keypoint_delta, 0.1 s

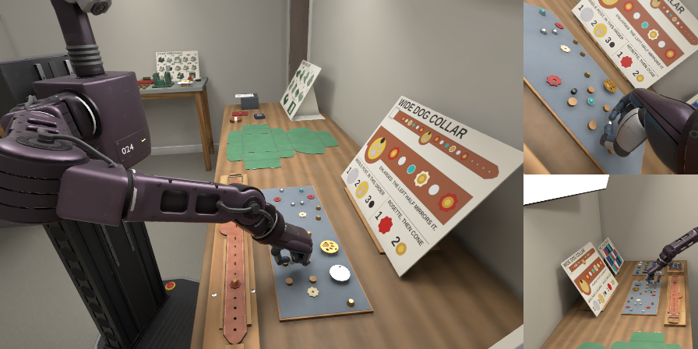R 48 430 408, 0 100 0, 96 0 27, 2, tips 14 29 90, 15 50 91, 6 36 58, -8 35 51, -18 34 46. Camera 1339, -2 48 88, 100 4 0

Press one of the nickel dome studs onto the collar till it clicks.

R461486493504499501496499499t500501499i500498499m500500500r500500500l500500500
